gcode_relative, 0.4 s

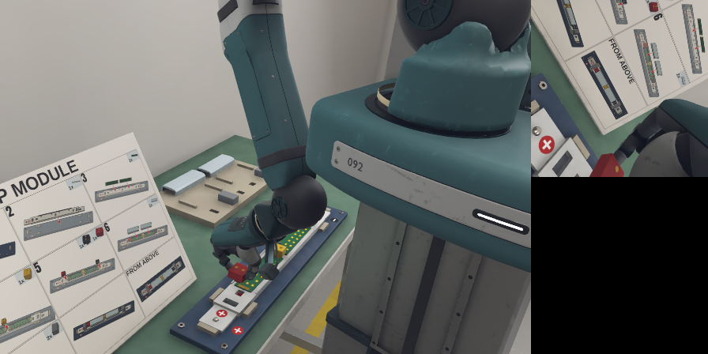R -4 -296 82, -34 -10 -94, 23 -97 2, 14, tips 15 26 124, 15 66 126, 7 44 63. Base. Camera 539 177 606, -71 -56 -43, -65 75 9

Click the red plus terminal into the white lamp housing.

G91 G1 X-7.9 Y-3.1 Z-28.8 A0.7 B0.7 C0.1 S0.0
M100 (middle) 0.0 1.0 0.1
